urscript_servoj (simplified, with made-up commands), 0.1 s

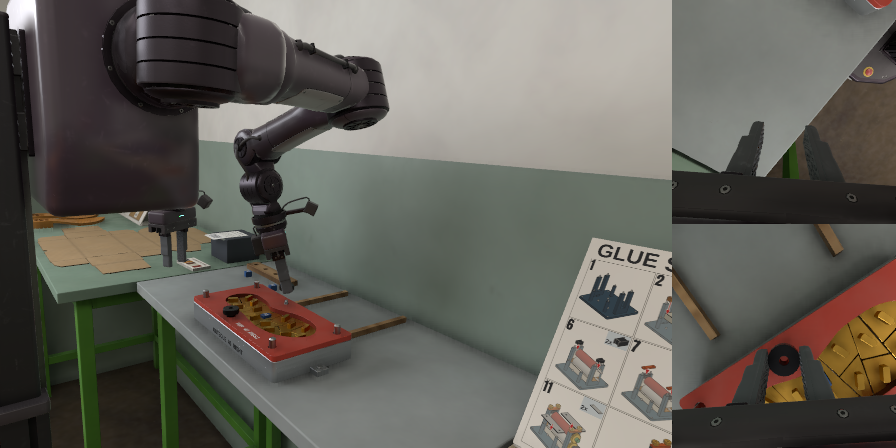R joints 88 -14 -109 83 -80 -12 -143, 393 102 88, 21 -12 -97, -49 -87 0, 29. L joints 95 103 -117 129 -72 -15 -126, 267 392 92, 1 0 -100, -87 -49 -1, 38. Torso joints 825. Base. Camera -119 -704 399, 61 77 -19, 79 -62 3
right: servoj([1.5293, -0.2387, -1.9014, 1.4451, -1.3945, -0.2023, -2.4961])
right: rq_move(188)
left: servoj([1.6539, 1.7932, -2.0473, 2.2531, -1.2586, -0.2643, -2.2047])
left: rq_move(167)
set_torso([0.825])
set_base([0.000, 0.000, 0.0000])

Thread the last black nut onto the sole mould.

right: servoj([1.5342, -0.1950, -1.9044, 1.4982, -1.3927, -0.2125, -2.4864])
right: rq_move(255)
left: servoj([1.6540, 1.7924, -2.0471, 2.2542, -1.2593, -0.2650, -2.2031])
set_base([0.000, 0.012, 0.0000])
